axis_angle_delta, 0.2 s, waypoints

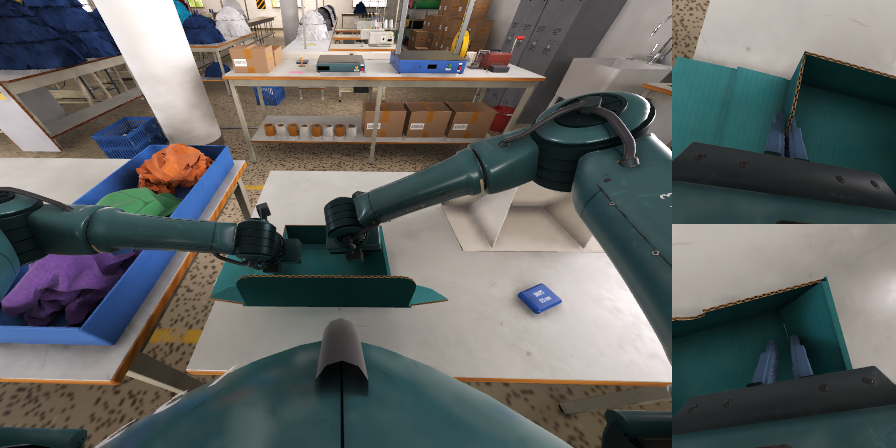R 460 -53 839, 37 -22 -90, -7 -98 21, 18. L 450 140 825, 48 1 -87, 2 -100 0, 3. Base. Head 1 45. Camera 109 1 1290, 71 1 -71, 2 -100 0

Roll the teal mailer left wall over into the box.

right position: 0.2 -1.0 -1.4; rotation: -0.87 -0.23 -0.44 2.3; gripper: 0.0
left position: 0.2 0.1 -1.0; rotation: -0.01 -1.00 0.05 1.2; gripper: 0.0
base: 0.0 0.0 0.0
head: 0.0 -0.1
